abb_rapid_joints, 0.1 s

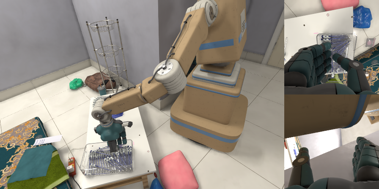R joints -4 10 65 130 -109 -125, 255 -116 228, 19 83 52, 1 -53 85, 156, tips 0 -97 181, 43 93 184, 14 93 184, -14 93 184, -43 93 184. L joints -2 69 65 81 -68 -80, 324 713 136, -3 -6 -100, -60 80 -3, 3, tips 0 17 179, 43 -12 183, 14 -12 183, -14 -12 183, -43 -12 183. Torso joints 143. Camera -122 1029 847, 48 -64 -60, -83 -54 -9
T_ROB_R: MoveAbsJ [-4.1,9.9,64.6,130.1,-108.5,-125.1], vmax, fine, tool0;
T_ROB_R: g_MoveTo 156.4;
T_ROB_R: Set_thumb [0.0,-96.5,180.5];
T_ROB_R: Set_index [42.7,93.0,183.6];
T_ROB_R: Set_middle [14.2,93.0,183.6];
T_ROB_R: Set_ring [-14.2,93.0,183.6];
T_ROB_R: Set_little [-42.7,93.0,183.6];
T_ROB_L: MoveAbsJ [-1.5,68.5,65.2,80.7,-67.6,-80.0], vmax, fine, tool0;
T_ROB_L: g_MoveTo 3.3;
T_ROB_L: Set_thumb [0.0,17.0,179.2];
T_ROB_L: Set_index [42.7,-12.1,183.0];
T_ROB_L: Set_middle [14.2,-12.1,183.0];
T_ROB_L: Set_ring [-14.2,-12.1,183.0];
T_ROB_L: Set_little [-42.7,-12.1,183.0];
Set_torso [143.2];

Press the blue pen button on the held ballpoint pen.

T_ROB_R: Set_thumb [0.0,-96.8,180.5];
T_ROB_R: Set_index [42.7,92.8,183.7];
T_ROB_R: Set_middle [14.2,92.8,183.7];
T_ROB_R: Set_ring [-14.2,92.8,183.7];
T_ROB_R: Set_little [-42.7,92.8,183.7];
T_ROB_L: MoveAbsJ [-2.0,67.7,64.5,78.6,-64.2,-80.7], vmax, fine, tool0;
T_ROB_L: g_MoveTo 0.0;
T_ROB_L: Set_thumb [0.0,6.2,175.6];
T_ROB_L: Set_index [42.7,-2.1,178.0];
T_ROB_L: Set_middle [14.2,-5.1,180.3];
T_ROB_L: Set_ring [-14.2,-5.0,180.3];
T_ROB_L: Set_little [-42.7,-5.0,180.2];
